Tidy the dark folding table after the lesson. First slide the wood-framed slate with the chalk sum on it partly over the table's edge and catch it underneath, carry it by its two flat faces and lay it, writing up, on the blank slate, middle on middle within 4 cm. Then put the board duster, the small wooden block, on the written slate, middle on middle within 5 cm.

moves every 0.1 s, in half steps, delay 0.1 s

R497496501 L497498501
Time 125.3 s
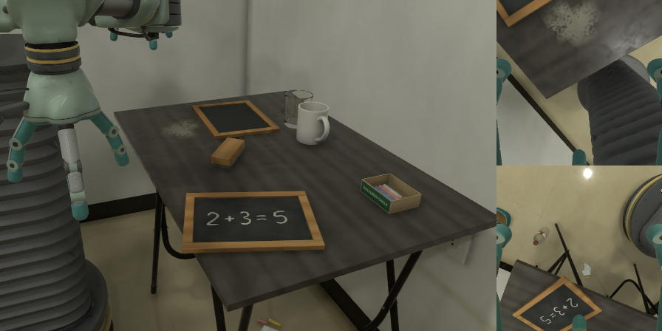C527 R441575387500600500460500592142t500418647i571541647m429541647e457527453 L435562548500600500540500408142t500582647i571459647m429459647e390499602

R499496502497498501500
R502496501496494505500
R509494503490484511500
R516492503483472520500
R527490507473458531500
R537490508465446541500
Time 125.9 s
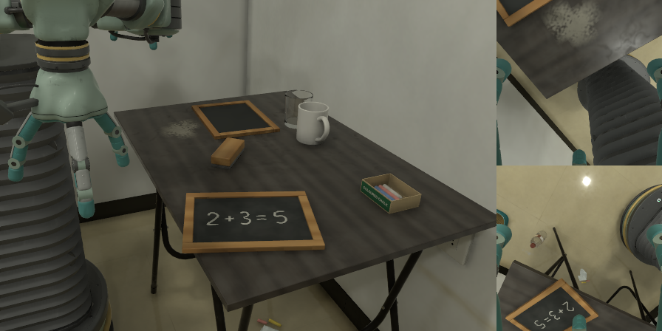C527 R443575387493600494451502587142t500418647i571541647m429541647e457532459 L435562548500600500540500408142t500582647i571459647m429459647e390499602

R547488511459436554500
R555488512454428563500
R560486516451426570500
R564488517450426574500
R567486520448428575500
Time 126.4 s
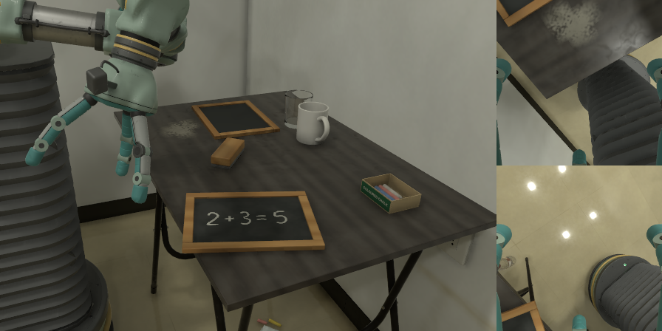C527 R453572388466583456417496556142t500418647i571541647m429541647e451553476 L435562548500600500540500408142t500582647i571459647m429459647e390499602

R569486521447430577500e438620547
R570486523447432577500
R572488526446434579500
R575488529446436581500
R578486530446438581500
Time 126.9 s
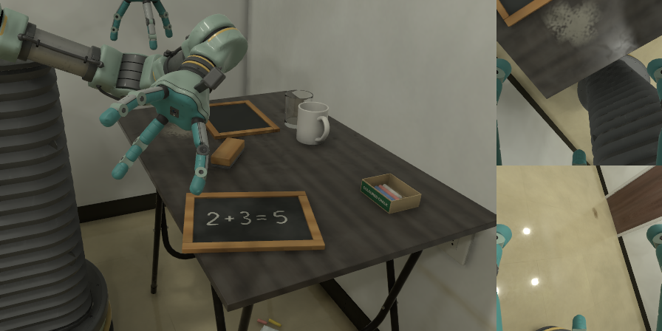C527 R469568391466532412412455517142t500418647i571541647m429541647e438575484 L435562548500600500540500408142t500582647i571459647m429459647e390499602

R582486533443440582500
R583484536441442582500
R584486538439444583500
R585484541439448583500
R585486541436454584500
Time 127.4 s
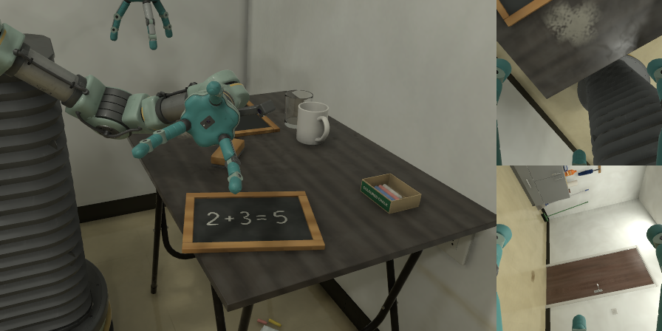C527 R485564397497486401441420513142t500418647i571541647m429541647e424593482 L435562548500600500540500408142t500582647i571459647m429459647e390499602

R587486543434458584500e447566451
R586490545431462582500
R583492548427466581500
R579494549423470580500
R577498549420476577500
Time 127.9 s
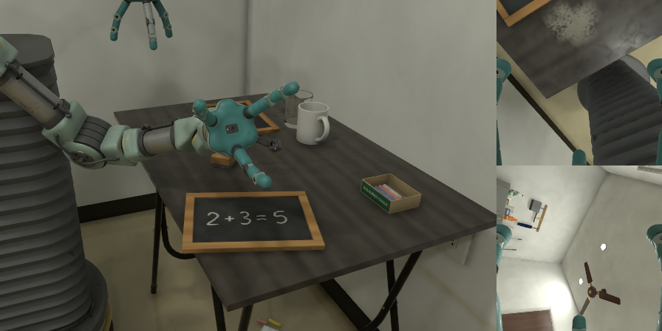C527 R505561407541454421486411544142t500418647i571541647m429541647e414605472 L435562548500600500540500408142t500582647i571459647m429459647e390499602

R573502547416480575500
R569508546413484572500
R563512546409484571500
R559516545406486568500
R553522543405486565500
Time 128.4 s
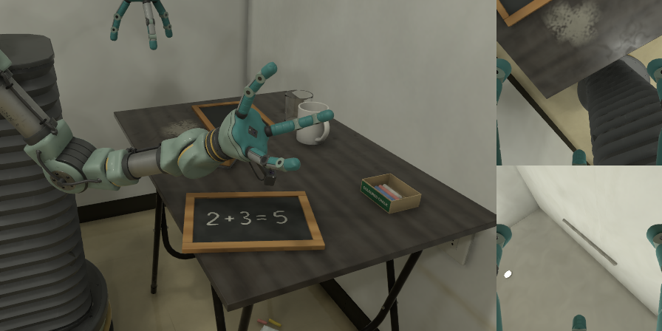C527 R521562417576449459516453587142t500418647i571541647m429541647e410610457 L435562548500600500540500408142t500582647i571459647m429459647e390499602

R550528540401486562500
R546534538402486560500
R543538535400484560500e509482377
R539542534400482560500e517468373
R537546535403480558500
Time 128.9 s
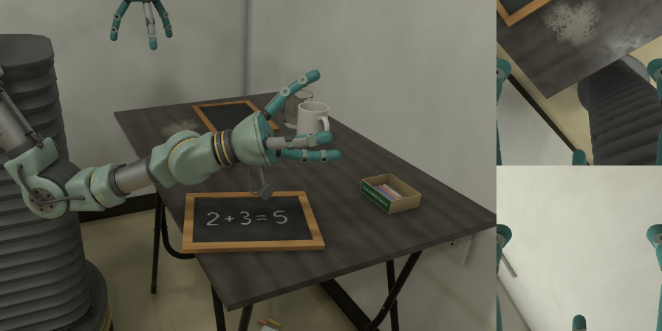C527 R532570426596473496512526596142t500418647i571541647m429541647e410609434 L435562548500600500540500408142t500582647i571459647m429459647e390499602

R535552535403478558500
R533560534404476561500
R532568530403474563500e564402390
R529574528405472563500e577394420
R526578523410470563500e585396454
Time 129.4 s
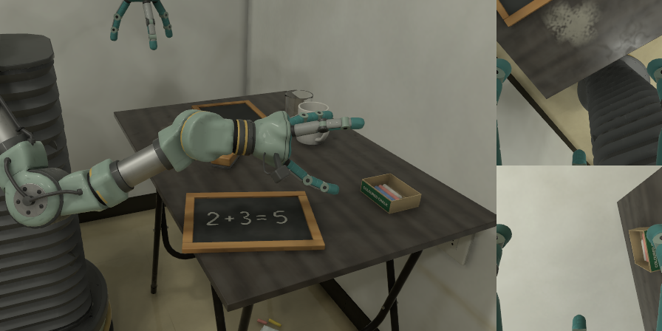C527 R540583434597520515475578557142t500418647i571541647m429541647e419594410 L435562548500600500540500408142t500582647i571459647m429459647e390499602

R524578523416470563500e587406491
R520572517427474556500e582422521
R516560516440478548500e572440538
R508546513456482536500
R505530510471488524500
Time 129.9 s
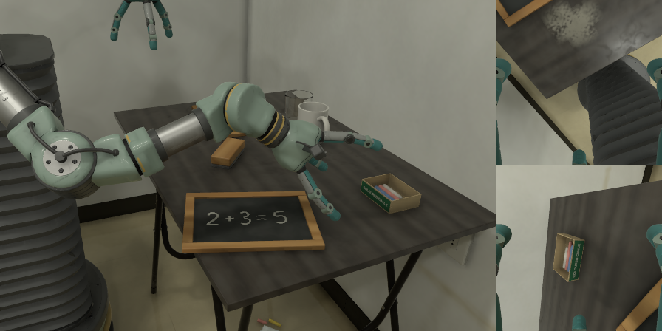C527 R544600438578562509437578505142t500418647i571541647m429541647e434579412 L435562548500600500540500408142t500582647i571459647m429459647e390499602

R502516507483492513500
hold
hold
R497498501499500502500
hold
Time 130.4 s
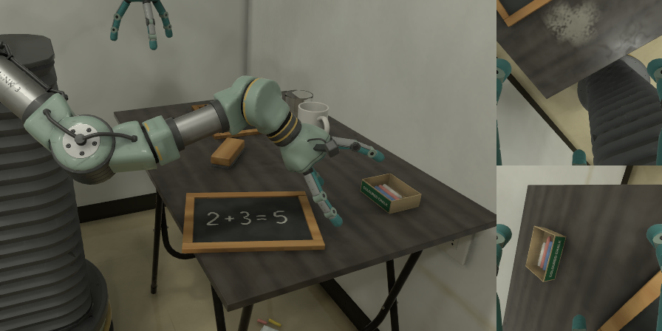C527 R545604439572569506431572494142t500418647i571541647m429541647e437577414 L435562548500600500540500408142t500582647i571459647m429459647e390499602

hold
R497502501
R497510501
R496522501
R496534501
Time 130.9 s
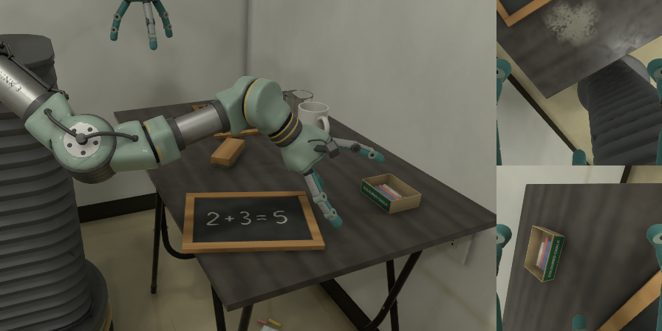C527 R545606439572570506431572494142t500418647i571541647m429541647e437578415 L435562548500600500540500408142t500582647i571459647m429459647e390499602

R491536501
R487534502
R480522502501498498500
R476512503
R478500503500496500500
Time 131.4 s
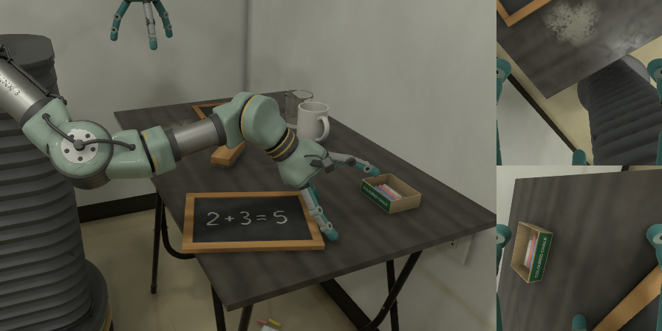C527 R543613439572569506431572494142t500418647i571541647m429541647e434581413 L435562548500600500540500408142t500582647i571459647m429459647e390499602

R482498503
R489496503
hold
Rm499502499
Rm499503499
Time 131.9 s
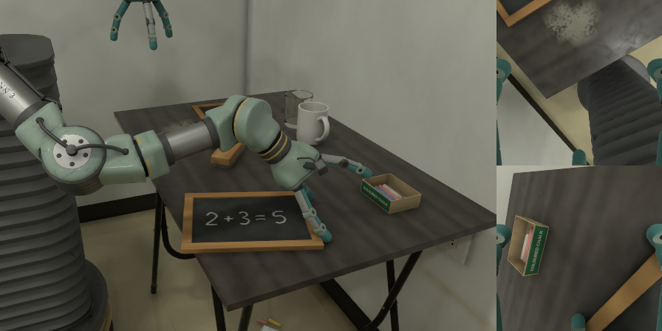C527 R541613440571570507431572493142t500418647i571540647m430539647e433581412 L435562548500600500540500408142t500582647i571459647m429459647e390499602

hold
Ri500501500
R492496504500498500500m499504499
R489496509500494500500
R480498516500488500500
R470498528500480500500m498504499
R458498537500474500500
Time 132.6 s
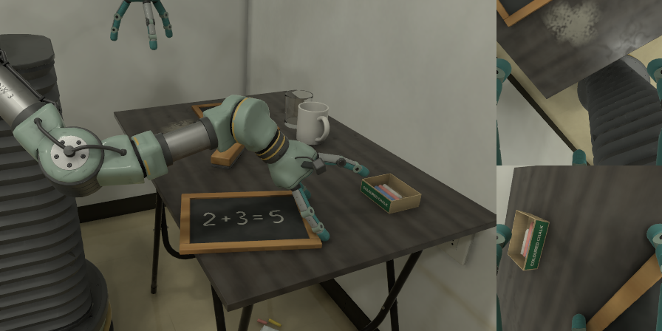C527 R539613442571570511431572490142t500418647i571541647m430540647e431581410 L435562548500600500540500408142t500582647i571459647m429459647e390499602

R453496541498470499500m498504498e479508480
R450498544498468499500
R450496544498468499500m498504498
R448498544500468500500
R446498543500468500500
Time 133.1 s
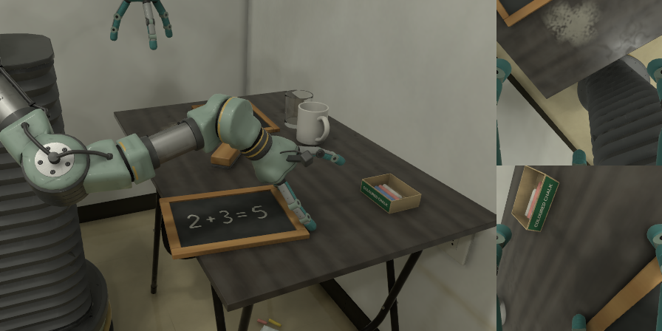C527 R529613451567570525435572475142t500418647i571541647m429540647e427582405 L435562548500600500540500408142t500582647i571459647m429459647e390499602

R444498541500468500500m498505498
R443498538500468500500
R443496538500470500500
R444498536501470498500
R449498532501474498500
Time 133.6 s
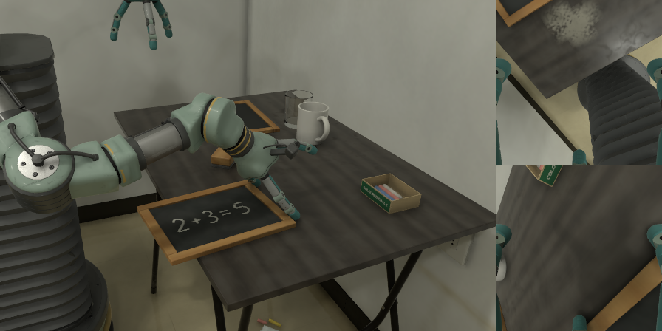C527 R518613459560570539441572463142t500418647i571541647m429541646e423581399 L435562548500600500540500408142t500582647i571459647m429459647e390499602

R458498524500480500500m498504499
R472498516498486499500
hold
Rm499502499
hold
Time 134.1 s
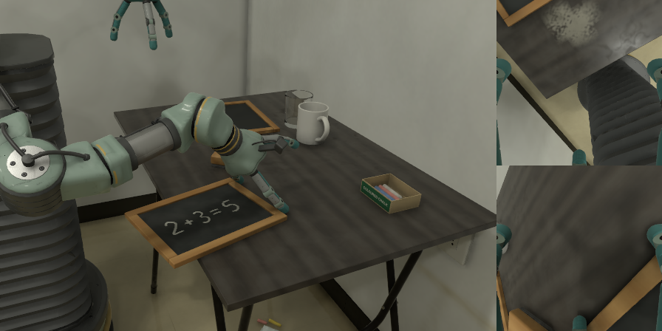C527 R513613462556569545445572457142t500418647i571541647m428542646e422580397 L435562548500600500540500408142t500582647i571459647m429459647e390499602

R497498501500500500500m499502499
R498496499
Rm500502499
R498494499t500504500i496498500m504498500e500508506
R494482500502502494500t500512500i490494500m512493501
R486468498505506491500t500512500i490494500m511493501
R467450491512512483500t500510499i491495499m510493500
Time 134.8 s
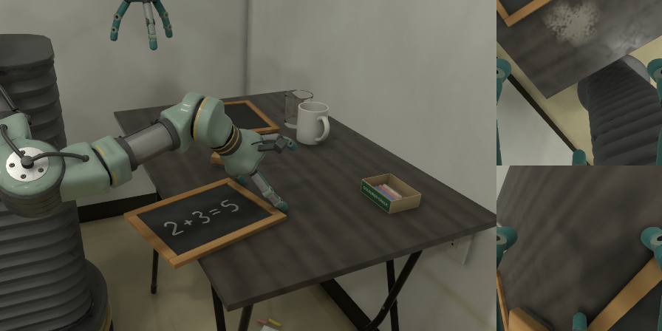C527 R512611462558568545446573458127t500429647i562536647m438536647e421581396 L435562548500600500540500408142t500582647i571459647m429459647e390499602

R447438482516518476500t500506500i491495500m509494500
R418444473521522469500t500505500i491494500m509494500e403530449
R397454466522522465500t500505500i490494500m510494500e373552456
R382470461522524465500t500506500i490494500m510495500e344574474
R374480454520524465500t500507500i490494500m510495500e323584494
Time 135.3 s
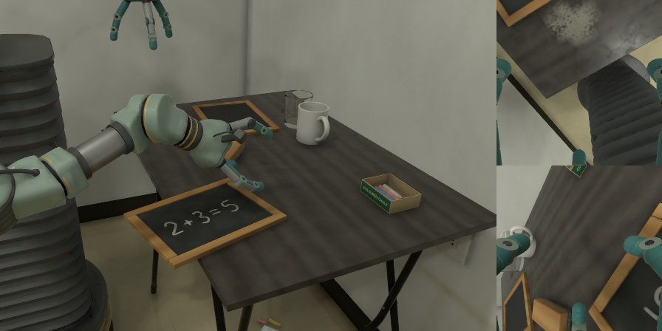C527 R497602457576549543457587476099t500438647i548528647m452528647e401588387 L435562548500600500540500408142t500582647i571459647m429459647e390499602

R371490451518526466500t500508500i496498500m504498500e305586518
R370498448515526467500t500509500i496498500m504498500e292580537
R368504446513526468500t500509500m503498500e286568556
R368506446510526470500t500499500i495497499m505497499
R370512447508528471500t500509499i483490497m517490497
